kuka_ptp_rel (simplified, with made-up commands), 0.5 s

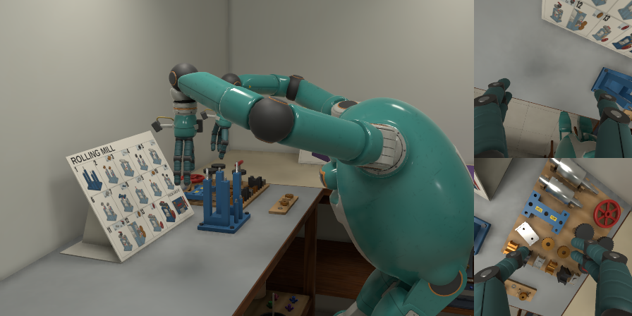R joints 109 89 -69 110 -85 90 -61, 513 -320 971, 19 -7 -98, 30 -95 12, 66, tips 0 -47 146, 12 36 147, -12 36 147. L joints 122 71 -72 90 -74 102 -41, 536 230 1029, 0 0 -100, 0 -100 0, 126, tips 0 75 145, 12 -74 147, -12 -74 147. Torso joints 392. Base. Camera 313 1592 1369, 7 -97 -22, -100 -7 -1

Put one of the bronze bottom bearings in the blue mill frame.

R: PTP_REL {A1 -3.24, A2 -3.15, A3 -0.25, A4 4.74, A5 0.36, A6 -1.61, A7 -13.22}
R: GRIP(44.5)
R: SET_thumb({thumb_x 0.0, thumb_y 9.5, thumb_z -0.5})
R: SET_index({index_x 0.0, index_y -3.9, index_z -0.4})
R: SET_middle({middle_x 0.0, middle_y -3.9, middle_z -0.4})
